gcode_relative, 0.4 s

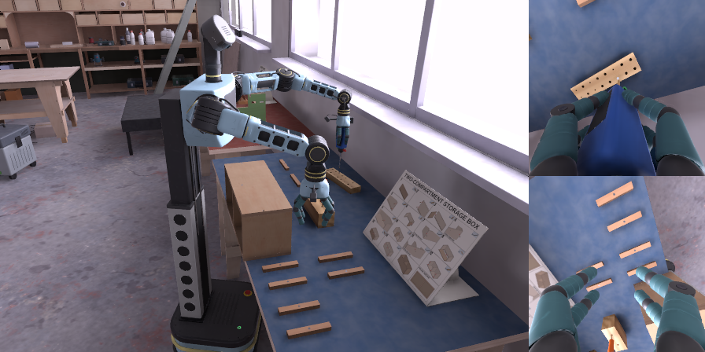R 463 -474 1119, 1 -1 -100, -100 2 -1, 50, tips 19 -34 131, 19 33 131, -19 33 131, -19 -33 131. L 590 376 1059, 2 -5 -100, -4 100 -5, 15, tips 21 14 128, 19 -17 130, -19 -16 130, -19 16 129. Base. Camera 456 -1480 1735, -12 89 -43, 99 14 -1

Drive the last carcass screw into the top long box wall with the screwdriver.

T1 G91 G1 X2.8 Y-2.3 Z-2.2 A0.1 B0.1 C0.0 S50.9
T2 G91 G1 X2.7 Y-2.2 Z-0.8 A0.0 B0.0 C0.0 S0.4
M100 (base) 0.2 -0.2 0.0
